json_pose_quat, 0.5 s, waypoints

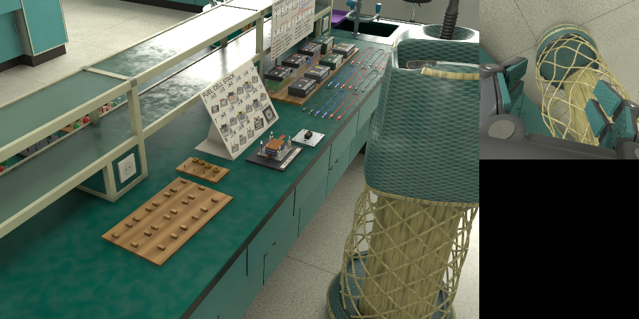R 383 -109 863, -28 8 -96, -81 -56 18, 90. Base. Camera -1706 301 1934, 82 19 -53, 22 -98 0
{"arm": {"position": [0.383, -0.109, 0.863], "rotation": [0.029, 0.872, -0.468, -0.143], "gripper": 0.090}, "base": [0.000, 0.000, 0.000]}

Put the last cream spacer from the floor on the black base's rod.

{"arm": {"position": [0.383, -0.109, 0.736], "rotation": [0.029, 0.872, -0.467, -0.143]}}
